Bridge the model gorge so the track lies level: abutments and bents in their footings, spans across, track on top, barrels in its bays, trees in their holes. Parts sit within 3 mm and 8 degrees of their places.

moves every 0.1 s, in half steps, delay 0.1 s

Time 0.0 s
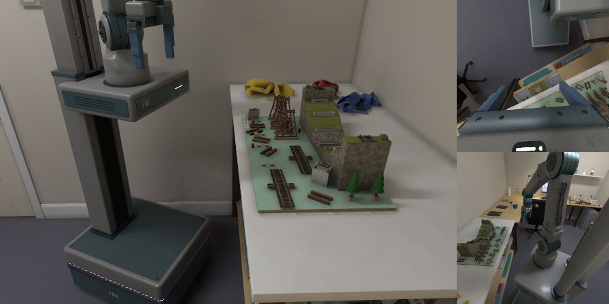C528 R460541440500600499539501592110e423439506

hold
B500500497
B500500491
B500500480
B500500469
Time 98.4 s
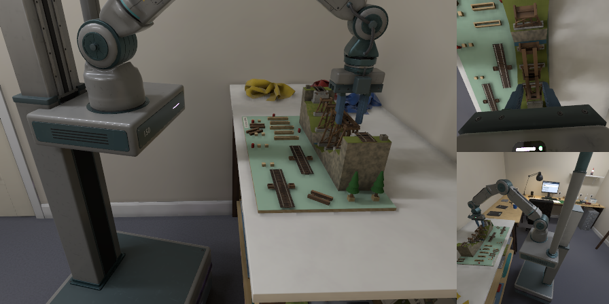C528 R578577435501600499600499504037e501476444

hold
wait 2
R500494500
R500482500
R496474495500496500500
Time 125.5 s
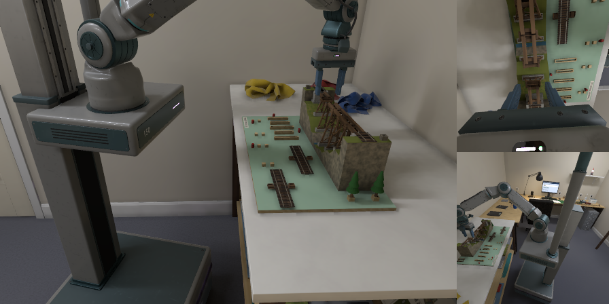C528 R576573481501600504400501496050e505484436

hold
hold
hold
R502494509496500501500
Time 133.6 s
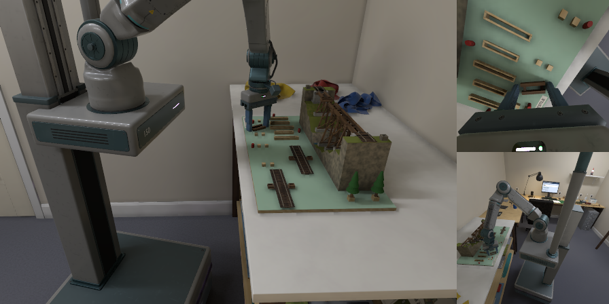C528 R526607493501600501416501447058e504481440

R500494500
R500482500
R500476500500510500500
R500480500500524500500e489488496
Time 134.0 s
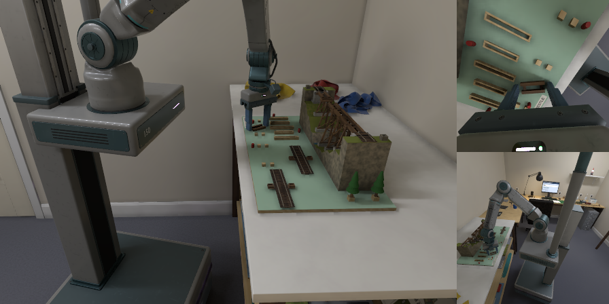C528 R526605493501600501415501447058e502479440

R498488501500542500500
R500494500500560500500
R500498500500572500500
R501500502501578502500
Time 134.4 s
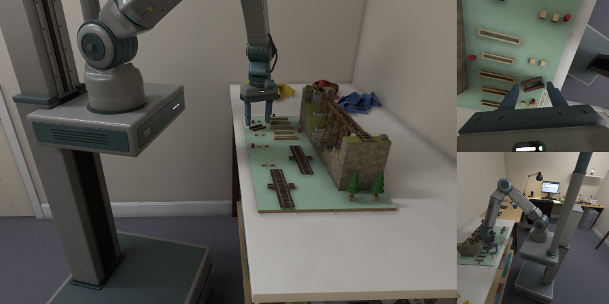C528 R526603493501600501402502478058e500475443

R501500502501578502500
R502500499500578500500
R500500500498578501482
R500500500498578501500e494488528
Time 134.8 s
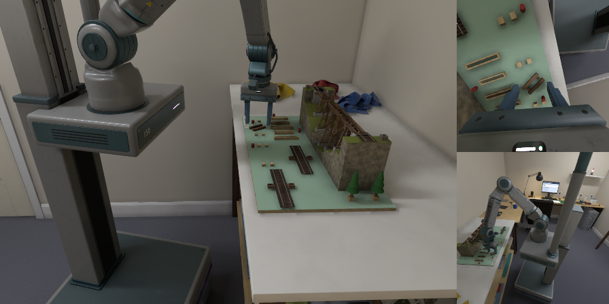C528 R527603493502600501406501534052e499472450

R502500499500576500500
R500498497500572500500
R500500500500558500500
R500502500500538500500
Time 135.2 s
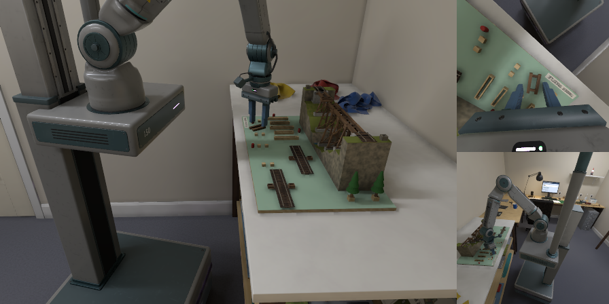C528 R527602493501600500436501577040e497470455

R500502500500520500500
R499500498500508500500
hold
hold
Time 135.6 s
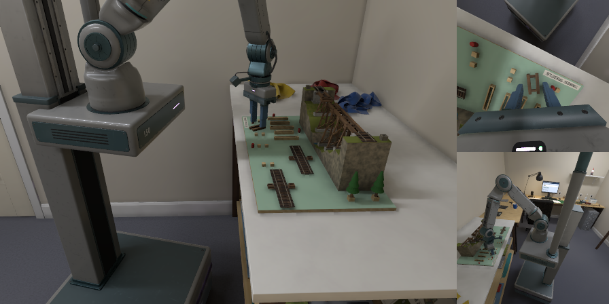C528 R527603493501600500447501584040e497469456

R500506500
R498512501
R500520503
R501520502
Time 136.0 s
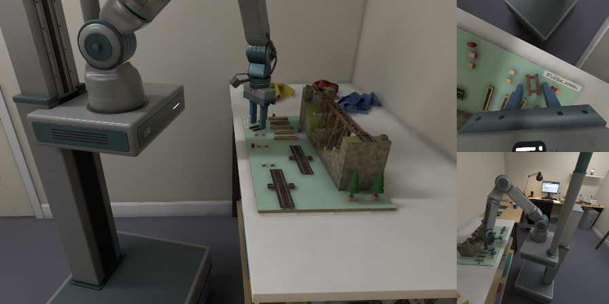C528 R527605493501600500446501584040e498471457

R500514500
R500506500
hold
hold
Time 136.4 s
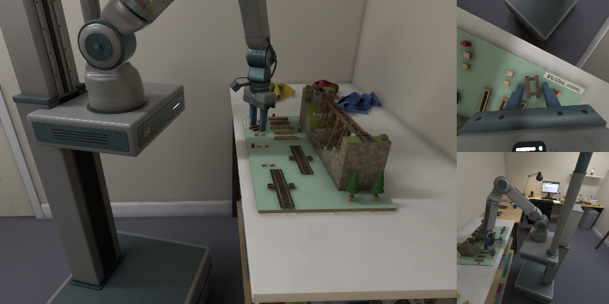C528 R527607493501600500446501584040e499472458

R500500500500500500481
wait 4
R499500498500500500494
hold
hold
hold
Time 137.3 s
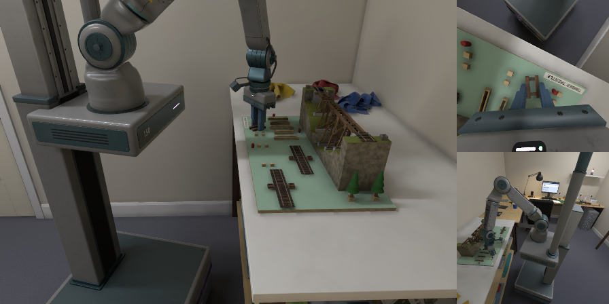C528 R527607493501600500446501584025e499472458

R500490500
R500476500
R500446500
R501420502e458458464
R510400497500496500500e449452456
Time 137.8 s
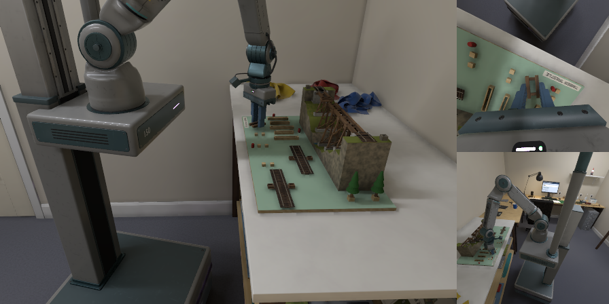C528 R527599493502600500446501584025e494466454

R522396492498488501500e451460455
R555402482498468501500
R584414471500448500500
R609442460501434502500
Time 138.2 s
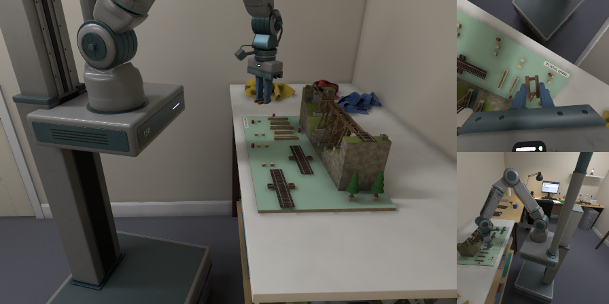C528 R534579491502600499434502575025e487461444

R620470457500428500500
R626492455500426500500
R623498455500426500500
R613500458500432500500
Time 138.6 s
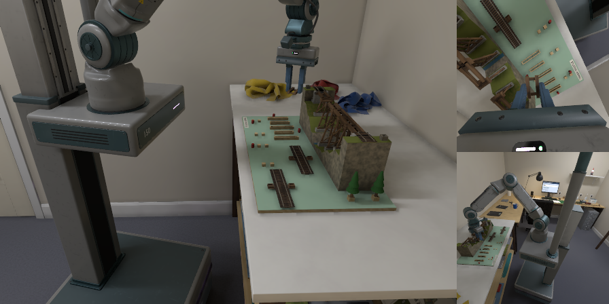C528 R558573482501600500406500534025e497474434

R599502464500440497500e548572479
R565506476500460497500
R534508485499478498500
R512506496
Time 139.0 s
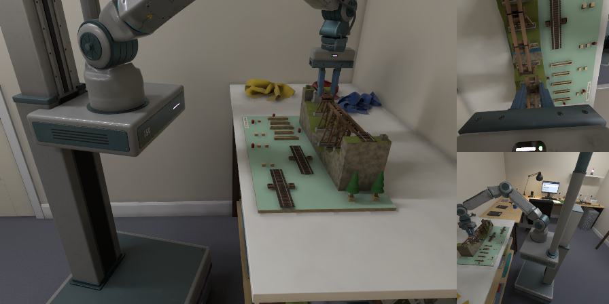C528 R575573475500600501400500498025e504485432

hold
hold
hold
hold
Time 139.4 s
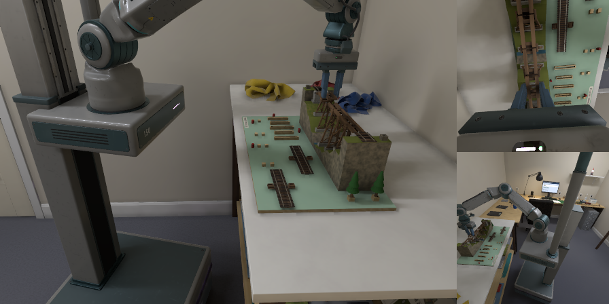C528 R576574475501600500400501496025e504485432

R500502500
R500506500
R500512500
R501516502
R501516502502500499500
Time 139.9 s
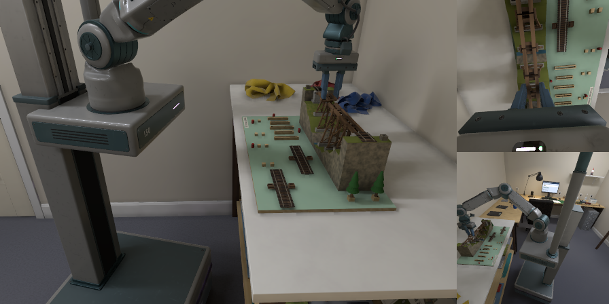C528 R576575475501600500400501496025e505486432

R500512500
R499506498
hold
hold
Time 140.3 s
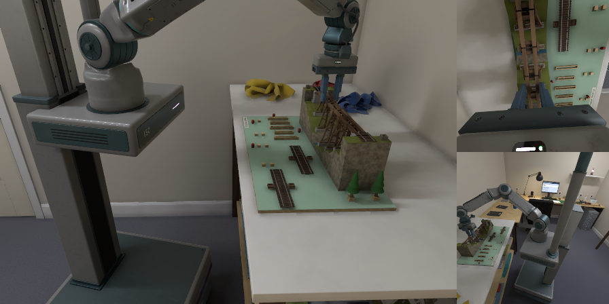C528 R576577475502600500400502496025e505487432

R500500500497500500500
R499492498493500501500
R500488500484500500500
R499488498479500499500
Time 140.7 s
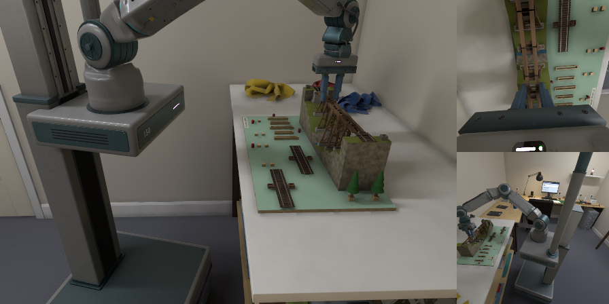C528 R576576475501600497400501496025e505486434

R500494500476500499500
R500496497476500499500
R500498497
R499502496
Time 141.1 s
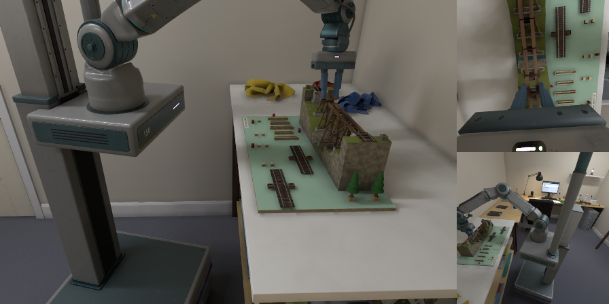C528 R576574475502598481400501496025e506484442

R499504496
R500506497
R501506502
R500504500
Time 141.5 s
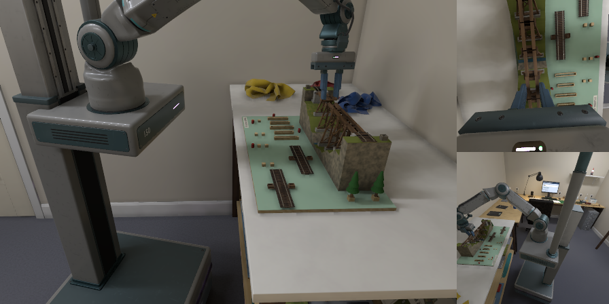C528 R576575474502598481400501496025e506484441

hold
hold
hold
R500500503
hold
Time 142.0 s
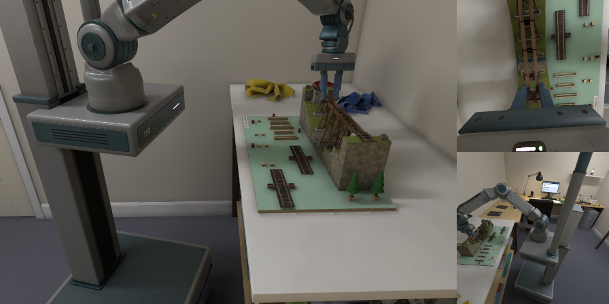C528 R576576474502598481400501496025e506484442

R500500503
R500502503
R500502503504500502500
R500502503508500501500
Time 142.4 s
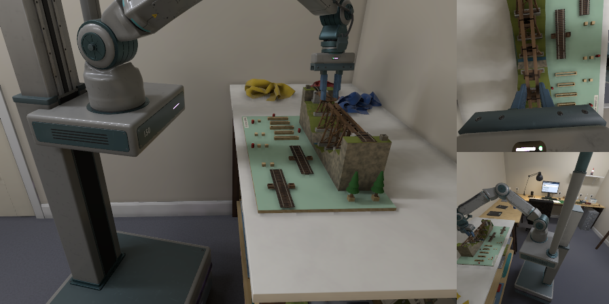C528 R576576475502598482400501496025e507485442

R500500503511500501500
R500500503513500500500
R501502502516500500500
R500504500516500500500
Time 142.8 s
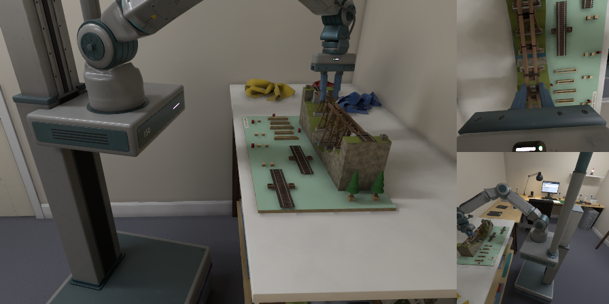C528 R576576476501600491400501496025e506485438

R499504498513500500500
R498502501513500500500
R499502498510500500500
R500502497506500501500
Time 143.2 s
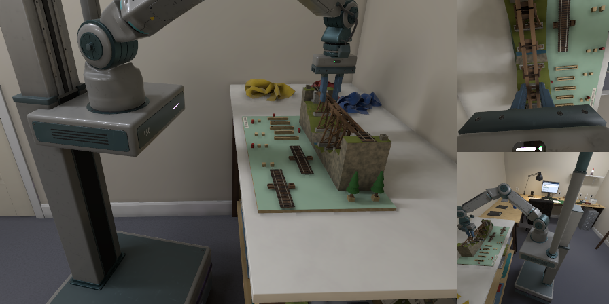C528 R576577475501600499400501496025e505486433

R500502500503500500500
R500502500
hold
hold
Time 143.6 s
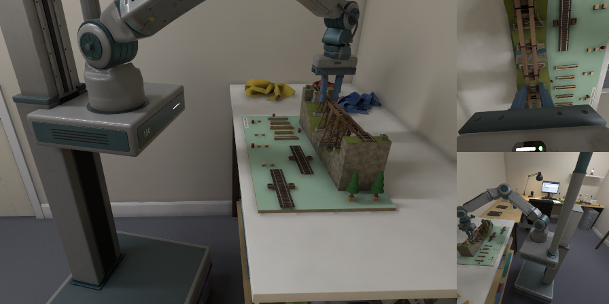C528 R576577475501600501400501496025e505486432

hold
R500500500500500500515
R500500500500500500509
hold
hold
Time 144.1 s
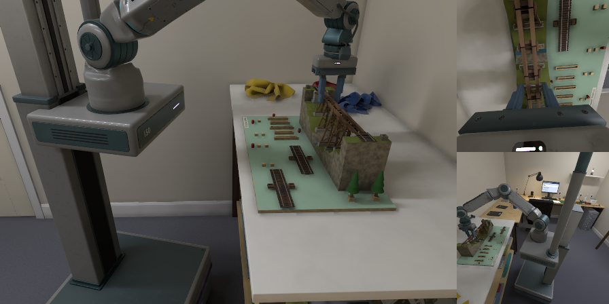C528 R576577475501600501400501496034e505487432

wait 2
R500498500
R499488498
R498478494
R486474476e482484478
R472478453500500500540e471476461
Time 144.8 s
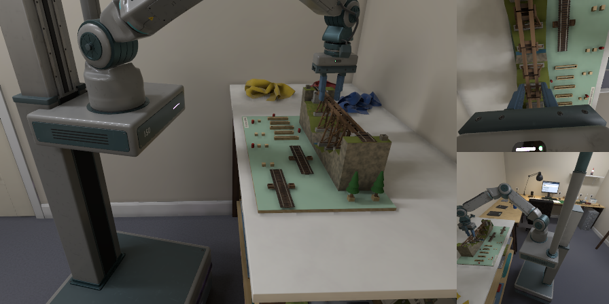C528 R576575474501600501400501496034e503484431

R454486424500500500540e455466444
R440494404500500500529e443462436
R433500392
R432500388
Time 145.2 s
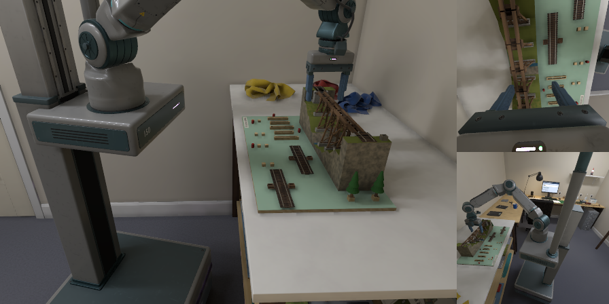C528 R566572458502600500400502496078e492477418

R429500387
R429500387
R432502388498498501500e426482444
R434510389
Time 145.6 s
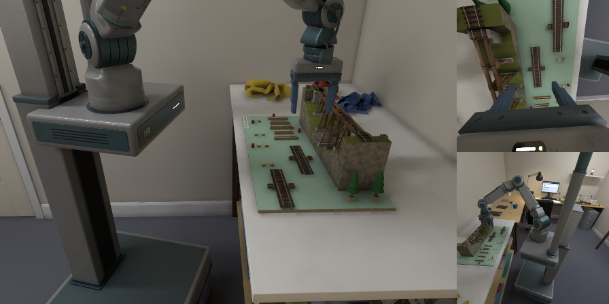C528 R551572435502600500400502496078e476471407

R434534389
R434560394
R447582412
R461592436
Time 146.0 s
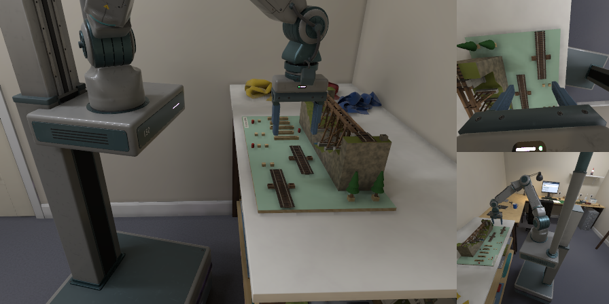C528 R538581413501600500400501495078e466473396

R480592465
R491584486e525548477
R499562498
R500538500
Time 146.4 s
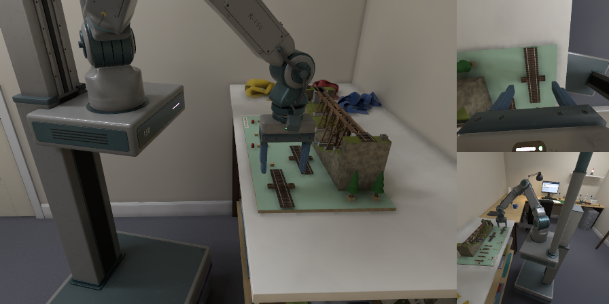C528 R534599406501600500400501495078e470482391

R500514500
R500504500
hold
hold
hold
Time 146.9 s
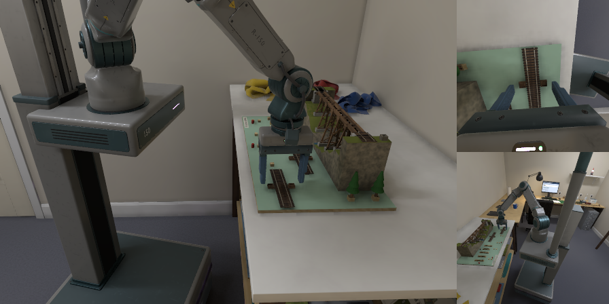C528 R534602406501600500400501495078e471483391

hold
hold
R500498500
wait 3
R500506500
R500512500
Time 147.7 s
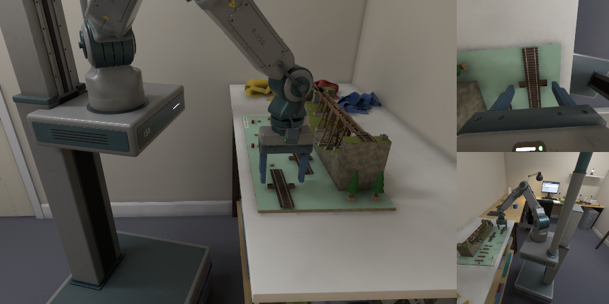C528 R534602406501600500400501495078e471483391

R500520500
R500524500
R500518500
R500508500
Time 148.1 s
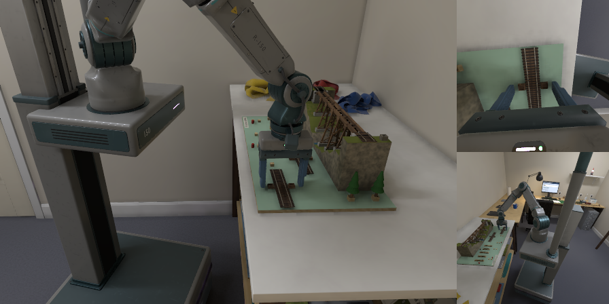C528 R534606406501600500400501495078e473486391

hold
R498500501500500500481
hold
hold
